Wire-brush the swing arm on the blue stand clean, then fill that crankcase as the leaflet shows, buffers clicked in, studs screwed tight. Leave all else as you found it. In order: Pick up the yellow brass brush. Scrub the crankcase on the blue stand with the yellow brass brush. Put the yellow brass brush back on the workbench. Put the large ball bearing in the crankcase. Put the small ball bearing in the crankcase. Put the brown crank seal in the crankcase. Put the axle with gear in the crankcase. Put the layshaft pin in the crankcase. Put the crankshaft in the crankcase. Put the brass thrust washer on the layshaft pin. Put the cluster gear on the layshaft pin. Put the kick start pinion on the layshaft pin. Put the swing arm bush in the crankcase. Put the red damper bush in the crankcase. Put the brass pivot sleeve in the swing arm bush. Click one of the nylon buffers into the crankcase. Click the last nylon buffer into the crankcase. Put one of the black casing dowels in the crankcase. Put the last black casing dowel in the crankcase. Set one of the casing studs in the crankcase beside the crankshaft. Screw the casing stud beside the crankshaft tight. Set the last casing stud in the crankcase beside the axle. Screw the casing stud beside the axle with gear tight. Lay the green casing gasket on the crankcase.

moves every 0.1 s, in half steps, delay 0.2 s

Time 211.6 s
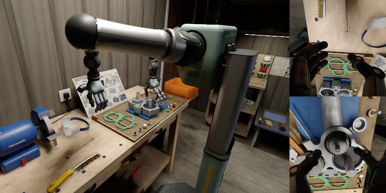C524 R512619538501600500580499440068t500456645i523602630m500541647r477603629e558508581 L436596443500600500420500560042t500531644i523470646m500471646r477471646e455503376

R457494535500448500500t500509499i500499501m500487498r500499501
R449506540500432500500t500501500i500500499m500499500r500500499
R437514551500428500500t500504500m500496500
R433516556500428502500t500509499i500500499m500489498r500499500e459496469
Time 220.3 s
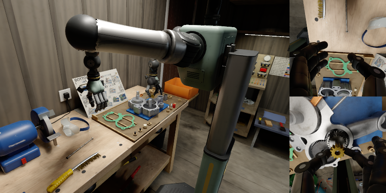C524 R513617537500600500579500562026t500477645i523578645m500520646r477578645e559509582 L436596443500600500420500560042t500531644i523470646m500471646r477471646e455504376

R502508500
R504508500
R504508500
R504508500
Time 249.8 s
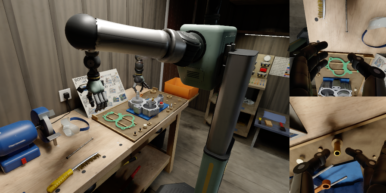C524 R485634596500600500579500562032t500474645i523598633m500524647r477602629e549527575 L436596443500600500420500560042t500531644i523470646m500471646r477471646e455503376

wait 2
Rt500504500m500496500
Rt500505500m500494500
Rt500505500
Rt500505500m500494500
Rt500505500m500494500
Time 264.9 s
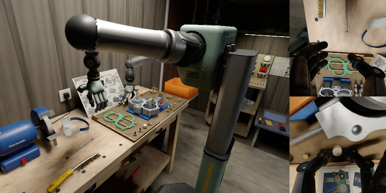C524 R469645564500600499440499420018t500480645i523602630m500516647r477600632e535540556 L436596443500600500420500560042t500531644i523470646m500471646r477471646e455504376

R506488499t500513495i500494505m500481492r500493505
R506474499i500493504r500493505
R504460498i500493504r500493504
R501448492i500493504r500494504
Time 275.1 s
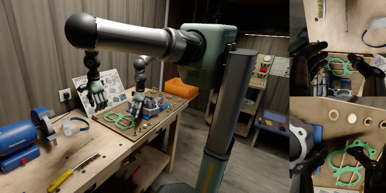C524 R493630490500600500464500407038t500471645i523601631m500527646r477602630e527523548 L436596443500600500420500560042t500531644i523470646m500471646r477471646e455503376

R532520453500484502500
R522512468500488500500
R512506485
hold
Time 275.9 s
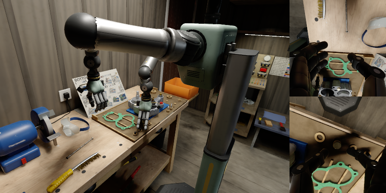C524 R501636476500600500479500402038t500471645i523601631m500527646r477602630e523530537 L436596443500600500420500560042t500531644i523470646m500471646r477471646e455503376

R506526501
R506526501
R504524500
R502518500
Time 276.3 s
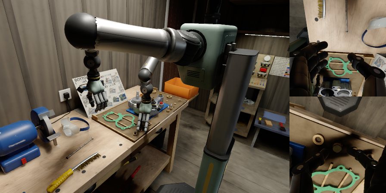C524 R502642476500600500479500402038t500471645i523601631m500527646r477602630e523533536 L436596443500600500420500560042t500531644i523470646m500471646r477471646e455503376

R504510500
hold
hold
hold
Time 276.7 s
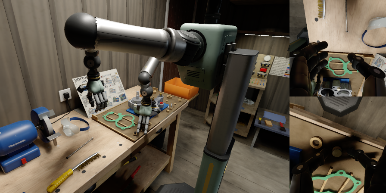C524 R502644476500600500479500402038t500471645i523601631m500527646r477602630e524535536 L436596443500600500420500560042t500531644i523470646m500471646r477471646e455503376

Rt500504499i500502498m500497500
Rt500506499m500495500
Rt500506500
Rt500505500m500495500
Rt500504500m500496500
Rt500505500m500496500
Rt500505500m500496500
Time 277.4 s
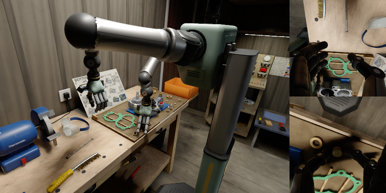C524 R502644476500600500479500402028t500476645i523600631m500522646r477602630e524535536 L436596443500600500420500560042t500531644i523470646m500471646r477471646e455503376

Rm500496500
Rt500505500m500496500
Rt500502499m500497499
Rt500506497i500500499m500490496r500499501
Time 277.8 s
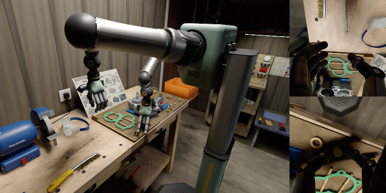C524 R502644476500600500479500402020t500481645i523600631m500518647r477602630e524535536 L436596443500600500420500560042t500531644i523470646m500471646r477471646e455503376

R502500500t500511496i500497502m500483493r500495504
R502494500t500512495i500494505m500481492r500492506
R502482500t500512496i500495504r500493506
R502470504i500496503r500494505
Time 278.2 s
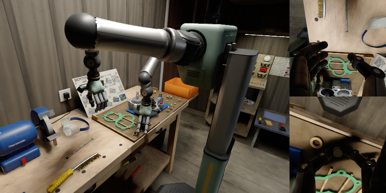C524 R502644476500600500479500402017t500482644i523596635m500516646r477599632e524535536 L436596443500600500420500560042t500531644i523470646m500471646r477471646e455503376

R501462508i500497502r500493504e497470510
R495456524500506500500i500497502r500494504
R489458545500516500500
R482460564500524500500i500498501r500493504
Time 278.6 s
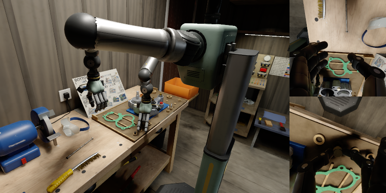C524 R501639477500600500479500402016t500482644i523591638m500516646r477592638e523531538 L436596443500600500420500560042t500531644i523470646m500471646r477471646e455503376

R480458578500528500500
R478458584500530500500i500497502r500495503
R476456586500530500500i500496502r500496502
R478458578500528500500
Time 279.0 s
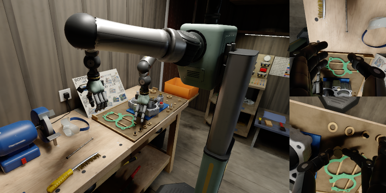C524 R497630490500600500464500407016t500482644i523588640m500516646r477584642e527525548 L436596443500600500420500560042t500531644i523470646m500471646r477471646e455503376

R482464568500526500500e522472535
R488478553500520500500i500497501r500498501
R489494541500512500500i500496502
R495510526500506500500
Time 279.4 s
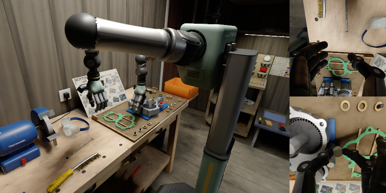C524 R492622507500600500445500416016t500482644i523584642m500516646r477581644e534518559 L436596443500600500420500560042t500531644i523470646m500471646r477471646e455503376

R501520512i500496502r500499500
R502520504
hold
Ri500498500r500499500
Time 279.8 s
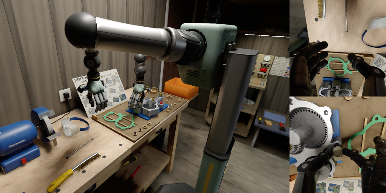C524 R490623513500600500440500420016t500482644i523580644m500516646r477579645e536519562 L436596443500600500420500560042t500531644i523470646m500471646r477471646e455503376

hold
hold
R504502500
R506506503500500502500
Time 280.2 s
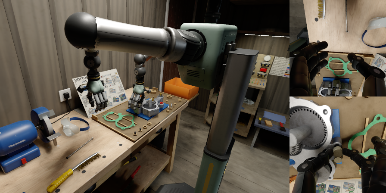C524 R490624513500600500440500420016t500482644i523577645m500516646r477578645e535520562 L436596443500600500420500560042t500531644i523470646m500471646r477471646e455503376

R506508503498500502500
R506508503
R504508500
R502508500
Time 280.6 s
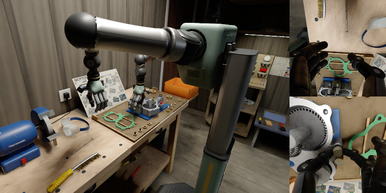C524 R490626514499600499440499420016t500482644i523577645m500516646r477578645e536521562 L436596443500600500420500560042t500531644i523470646m500471646r477471646e455503376

R502506498
hold
hold
hold
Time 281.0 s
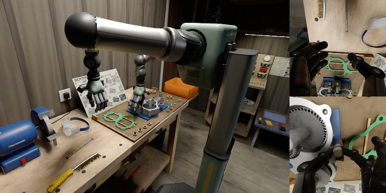C524 R490628514500600499440499420016t500483644i523577645m500516646r477578645e536522562 L436596443500600500420500560042t500531644i523470646m500471646r477471646e455503376

Rt500506498m500491497
Rt500500499m500499500
Rt500499500m500501500
hold
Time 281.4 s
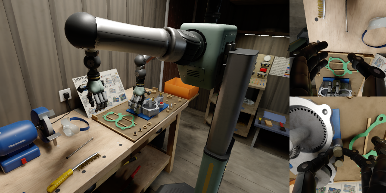C524 R490628514499600499440499420017t500482645i523577645m500517646r477578645e536522562 L436596443500600500420500560042t500531644i523470646m500471646r477471646e455503376

Rt500499500m500500499
Rt500498500i500502499m500501500r500502499
Rt500495500i500503499m500504500r500503499
hold
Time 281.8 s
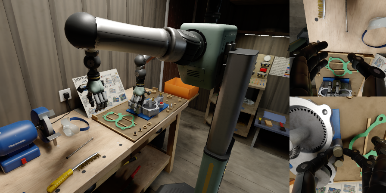C524 R490628514499600499440499420021t500480645i523577645m500518646r477578645e536522562 L436596443500600500420500560042t500531644i523470646m500471646r477471646e455503376

Ri500508496r500508496
Ri500513493r500514492
R502492502i500514492m500501500r500515491
R502480502i500512492r500513491
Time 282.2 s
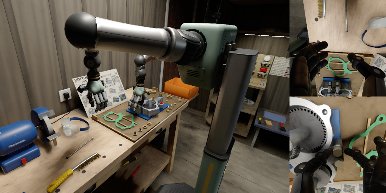C524 R490628514499600499440499420028t500476645i523583642m500522646r477583643e536522562 L436596443500600500420500560042t500531644i523470646m500471646r477471646e455503376

R499474494i500511492r500510492
R490476481i500508493
R485484474502500498500i500506495r500505496
R485492476
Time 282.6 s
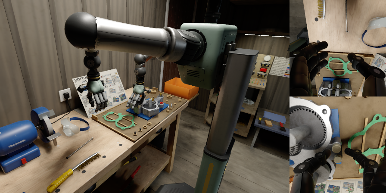C524 R489624512499600499440499420029t500476645i523600632m500523646r477600631e535520561 L436596444500600500420500560042t500531644i523470646m500471646r477471646e455503376

R490498485
hold
R502500500
hold
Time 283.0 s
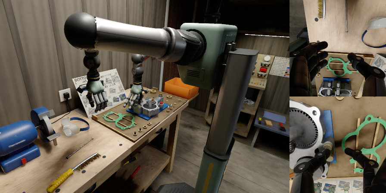C524 R486623508500600500440500420029t500476645i523602629m500523646r477603629e532520557 L435596443500600500420500560042t500531644i523470646m500471646r477471646e455503376

hold
R504500500
R504506500
R502510500
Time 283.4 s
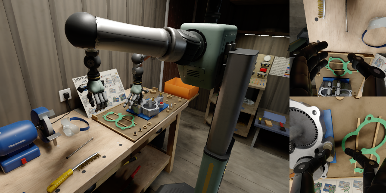C524 R486623508500600500440500420029t500476645i523602629m500523646r477603629e532520557 L436596444500600500420500560042t500531644i523470646m500471646r477471646e455502376

R502510500
R504510500
R504510500
R504512500
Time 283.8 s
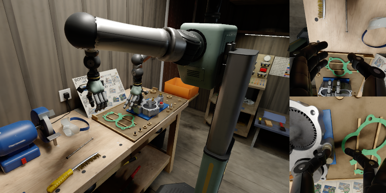C524 R486625508500600500440500420029t500476644i523602629m500523646r477603629e532521557 L436596443500600500420500560042t500531644i523470646m500471646r477471646e455502376

R502516500t500499501
R502520500
R502524500t500498502
R502500500
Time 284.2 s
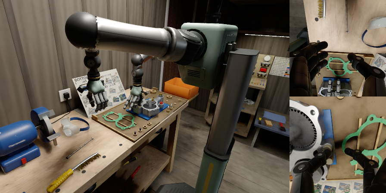C524 R486626508501600501440501420028t500477644i523602629m500523646r477603629e532522556 L436596443500600501420500560042t500531644i523470646m500471646r477471646e455502376

Rt500497503
R502500502498500502500
hold
hold
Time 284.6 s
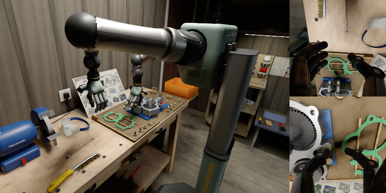C524 R486625508501600501440501420029t500476645i523602629m500523646r477603629e532522556 L435596443500600500420500560042t500531644i523470646m500471646r477471646e455503376

hold
R504494500t500498500
R504488500
R502488502t500499499
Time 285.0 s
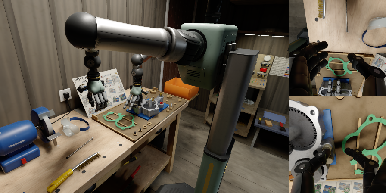C524 R486625508500600501440501420029t500476646i523602629m500523646r477603629e532522556 L436596443500600500420500560042t500531644i523470646m500471646r477471646e455503376

Rt500501499
hold
hold
hold
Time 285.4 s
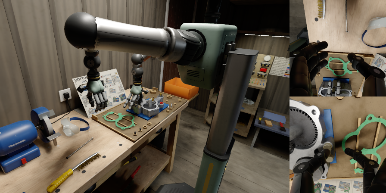C524 R486624509500600500440500420030t500475645i523602629m500523646r477603629e532521557 L436596443500600500420500560042t500531644i523470646m500471646r477471646e455503376

Lt500506503i500489503m500493502r500491502
Lt500521505i500467502m500479504r500469502
Lt500536503i500446494m500464502r500449496
Lt500536499i500442483m500463498r500441484
Lt500530495i500462485m500474496r500461486
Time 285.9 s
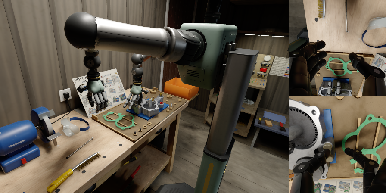C524 R486624509500600500440500420030t500475645i523602629m500523646r477603629e532521557 L436596443500600500420500560065t500541648i523451650m500459650r477453650e455503376

Li500477486r500479488
Li500489492r500489492
Lt500504499r500491493
R504496500 Lt500499500m500502500
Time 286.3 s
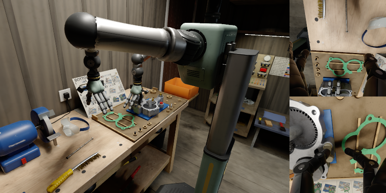C524 R486624509500600500440500420030t500475645i523602629m500523646r477603629e532521557 L436596443500600500420500560126t500572646i523404634m500428647r477406636e455503376

R507482505 Lt500494500m500505500
R511468511500498502500 Lt500491500m500509500
R523468525500486500500 Lt500490500m500510500
R537476543500474500500 Lt500490500m500511500
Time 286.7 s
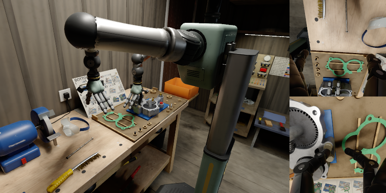C524 R486622509500600500440500420030t500475645i523602629m500523646r477603629e533520558 L436596443500600500420500560126t500573645i523397629m500429647r477397629e455503376

R551476565498462500500 Lt500491500m500511500
R561476580498456500500e561462562 L506500503m500511500
R566474587500454500500 L517506506500506500500t500494499m500511500
R568474585500454498500 L533516512500514500500t500494499m500511500
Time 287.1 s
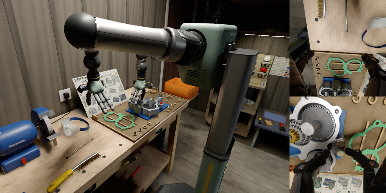C524 R493616518499600500456500410030t500475645i523602629m500523646r477603629e540515567 L436596443500600501420500560102t500562646i523397629m500442647r477397629e455503376

R568474585498452498500 L550530518500522500500t500493500m500511500
R566474587498452498500 L565540526500530500500t500492500m500512500
R566476587500454500500 L579548532500536500500t500491500m500512500
R566476585500454500500e588472537 L584554534502540500500t500491500m500512500e482512552
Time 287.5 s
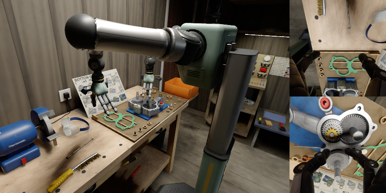C524 R509610539500600499494499400030t500475645i523602629m500523646r477603629e562505584 L443601447500600500428500570080t500554645i523397629m500457647r477397629e453505380

R566476585500452500500e589474529 L588556535502540500500t500491500m500512500
R564474584500452500500e590478523 L586554535500540500500t500491500m500512500
R564476584500454500500 L584554534500540500500t500491500m500506500
R564474586500452500500 L586556535502540500500t500491500m500506500
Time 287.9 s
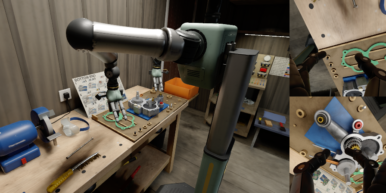C524 R521606556500600500525500403030t500475645i523602629m500523646r477603629e578501590 L459612453500600500449500586060t500546645i523397629m500469647r477397629e450507389

R566474585500452498500 L589556533502540500500t500489500m500504500
R563476582500454498500 L585552532500540500500t500488500
R557478575500458500500e573496499 L577548529500536498500t500488500
R551480565500462500500e557494495 L566542524502530498500t500497499m500506498
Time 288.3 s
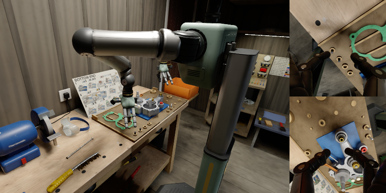C524 R535600575500600499557500418030t500475645i523602629m500523646r477603629e600498593 L477624461500600500477500597042t500536645i523397629m500477647r477397629e446514407

R539484547500472500500 L548532516502524500500t500488496i500502502m500520492r500503502
R523488529502482500500 L531520510500514500500t500497500i500500499m500499500r500501500
R510492513 L514510504500506500500t500497500m500499501
L504502498t500499501m500489504r500498498
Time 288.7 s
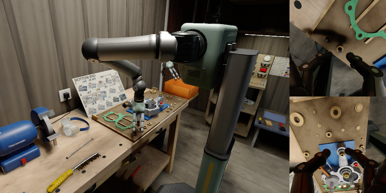C524 R546597590500600499577499437030t500475645i523602629m500523646r477603629e614498592 L492634467500600500500500600025t500527645i523398630m500485645r477398630e447523423

R500498496500500498500 Li500496496r500499499
L500498498i500496496
Li500496496
hold
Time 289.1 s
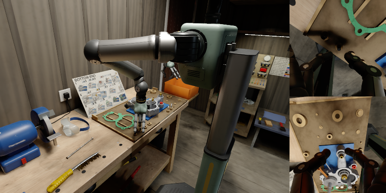C524 R547596592500600499580499440030t500475645i523602629m500523646r477603629e616498592 L493635468500600500503500600025t500523645i523401632m500480647r477398629e447524426

hold
R498498496 L500500496
R499498494 Li500496496
hold
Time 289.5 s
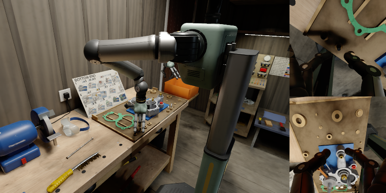C524 R547596592501600499580499440030t500475645i523602629m500523646r477603629e616498592 L493635468500600500503500600025t500522645i523401633m500479647r477398629e447524426

R500498496
Li500496496
hold
L502506498
L504516500i500496496
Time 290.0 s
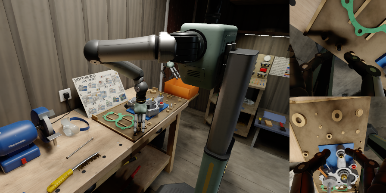C524 R547596591501600499580499440030t500475645i523602629m500523646r477603629e615498592 L493635468500600500503500600025t500522645i523402633m500479647r477398629e447524425

L504526500e501512508
L502530498
L502528498
L500524496i500496496
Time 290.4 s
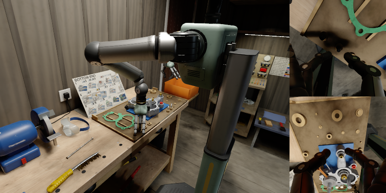C524 R547596591501600499580499440030t500475645i523602629m500523646r477603629e615498592 L494639468500600500503500600025t500522645i523402633m500479647r477398629e448527427

L500516496502502500500
hold
L500500498500500500500
Li500496496
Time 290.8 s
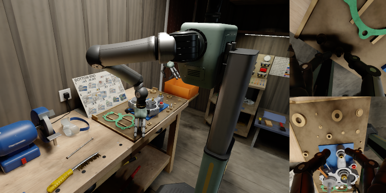C524 R547596591501600499580499440030t500475645i523602629m500523646r477603629e615498592 L494644468500600500503500600025t500522645i523402633m500479647r477398629e448530427

hold
Lt500497500i500495496m500504500r500499500
Lt500496500m500505500
Lm500505500
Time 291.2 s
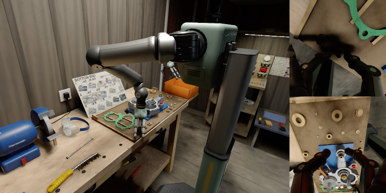C524 R547596591501600499580499440030t500475645i523602629m500523646r477603629e615498592 L494644468500600500503500600025t500522645i523402634m500479647r477398629e448530427

Lt500496501m500505500
Lt500496501m500505500
Lt500496500m500505500
Lt500495500m500505500
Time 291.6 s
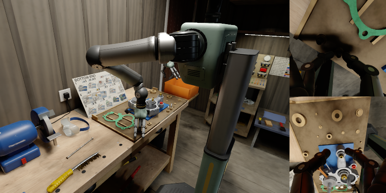C524 R547596591501600499580499440030t500475645i523602629m500523646r477603629e615498592 L494644468500600500503500600016t500518645i523399630m500485647r477397629e448530427

Lt500494500m500505500
Lm500506500
Lt500498499m500505498
Lt500495497i500501501m500511495r500503502
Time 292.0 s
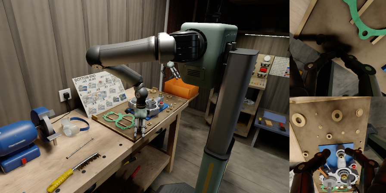C524 R547596591501600499580499440030t500475645i523602629m500523646r477603629e615498592 L494644468500600500503500600007t500514645i523398630m500489647r477397629e448530427

Lt500491495i500505504m500516491r500506505
L500494498t500489495i500508506m500516492r500506505
L500480498t500488495i500507506m500516492r500506505
L497466508i500506505m500516493r500506505
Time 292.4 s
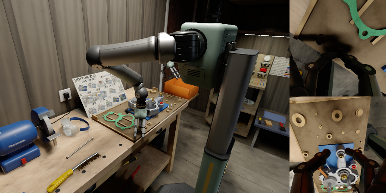C524 R547596591501600499580499440030t500475645i523602629m500523646r477603629e615498592 L494644468500600500503500600005t500514645i523401633m500491646r477401632e448530427

L491458523i500507504r500507505
L483456544r500507505
L471458571
L465464586500502500500r500505503
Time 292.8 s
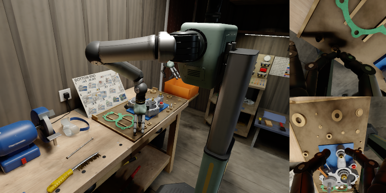C524 R547596591501600499580499440030t500475645i523602629m500523646r477603629e615498592 L492637472500600500503500600004t500513645i523410640m500491647r477408638e448526428

L462464594e512470554
L462464594e517468560
L462464594t500490496r500503502
L463464592
